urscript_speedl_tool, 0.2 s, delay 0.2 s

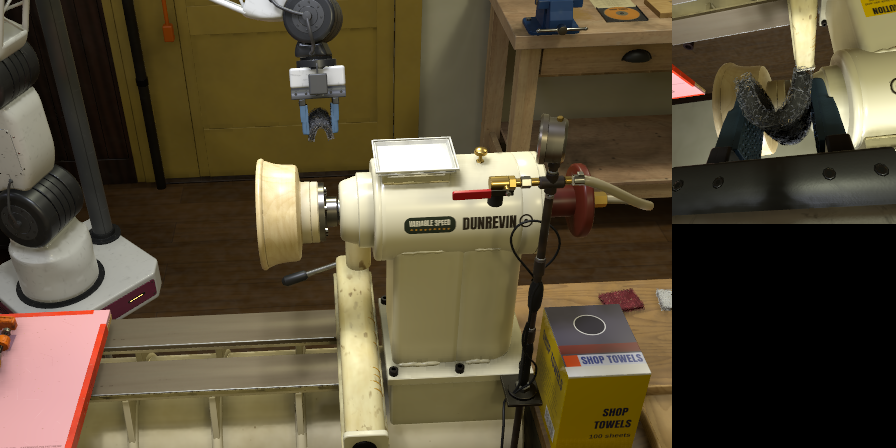R -51 718 1299, 3 91 -42, 100 0 6, 40. Camera 1992, -2 58 81, 100 3 0

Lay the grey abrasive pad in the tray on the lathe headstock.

speedl(in_tool([-0.160, 0.132, -0.108, 0.03, 0.00, 0.06]), a=5)
rq_move(147)
